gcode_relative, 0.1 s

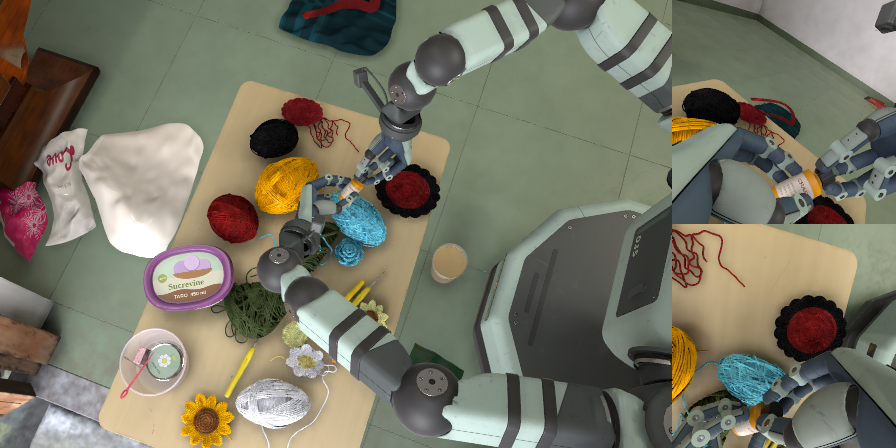R 555 -40 431, 43 70 -57, -51 -34 -79, 8, tips 13 28 104, 21 47 105, 5 50 104, -9 36 47. L 573 -11 416, -66 -67 -33, -75 62 25, 15, tips 13 -25 104, 20 -52 105, 4 -54 105, -9 -36 47. Camera 456 366 1424, 11 -29 -95, -94 -35 0

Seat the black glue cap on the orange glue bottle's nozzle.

T1 G91 G1 X0.0 Y0.0 Z0.0 A0.0 B0.0 C0.0 S0.0
T2 G91 G1 X0.0 Y0.0 Z0.0 A0.0 B0.0 C0.0 S15.0
T2 M100 (thumb) 0.0 5.5 1.5
T2 M100 (index) 0.5 -2.0 0.5
T2 M100 (middle) 0.0 -3.5 1.0
